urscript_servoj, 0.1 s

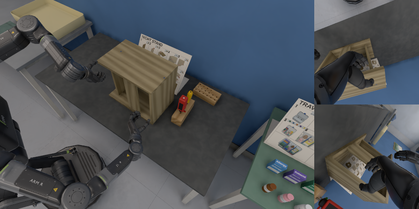R joints 46 48 -66 68 -15 38 -21, 602 -231 173, 93 33 -14, -35 93 -15, 52, tips 15 13 125, 21 80 125, 4 81 125, -12 81 121, -27 83 109. L joints 101 10 -103 95 64 -100 -55, 517 85 357, 75 63 -20, 12 16 98, 52, tips 15 -13 124, 21 -80 125, 4 -81 125, -13 -81 122, -27 -83 109. Torso joints 344. Base. Camera 375 -688 1050, 32 46 -83, 82 -57 0
servoj([0.8007, 0.8411, -1.1544, 1.1880, -0.2697, 0.6665, -0.3695]) # right
rq_move(116) # right
set_thumb([0.015, 0.013, 0.125]) # right
set_index([0.021, 0.080, 0.125]) # right
set_middle([0.004, 0.081, 0.125]) # right
set_ring([-0.012, 0.081, 0.121]) # right
set_little([-0.027, 0.083, 0.109]) # right
servoj([1.7684, 0.1717, -1.8058, 1.6552, 1.1172, -1.7428, -0.9567]) # left
rq_move(117) # left
set_thumb([0.015, -0.013, 0.124]) # left
set_index([0.021, -0.080, 0.125]) # left
set_middle([0.004, -0.081, 0.125]) # left
set_ring([-0.013, -0.081, 0.122]) # left
set_little([-0.027, -0.083, 0.109]) # left
set_torso([0.344])
set_base([0.000, 0.000, 0.0000])

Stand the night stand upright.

servoj([0.8317, 0.7928, -1.1641, 1.1283, -0.2828, 0.6661, -0.3561]) # right
servoj([1.7560, 0.0982, -1.8922, 1.6271, 1.0365, -1.7271, -1.0491]) # left
rq_move(116) # left
set_middle([0.004, -0.080, 0.125]) # left
set_base([0.000, 0.000, -0.0002])
